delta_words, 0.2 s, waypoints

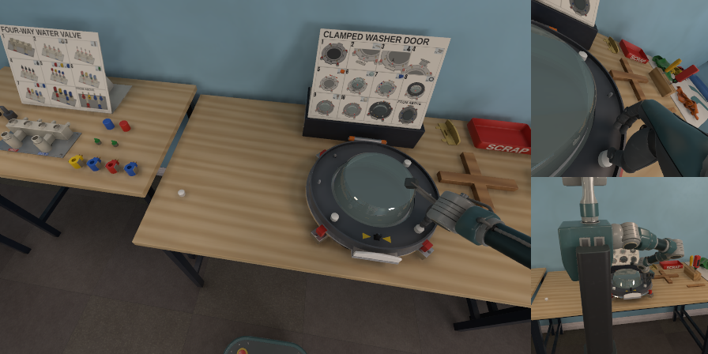R 474 703 335, 0 100 0, 80 0 60, 30, tips 15 25 125, 23 70 126, 7 70 125, -10 40 66, -21 39 59. Base. Camera 1608, 0 82 57, 100 0 0

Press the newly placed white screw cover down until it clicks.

R down 10 near 1 tipaway 0 open 2t501498500r500500499l500500499
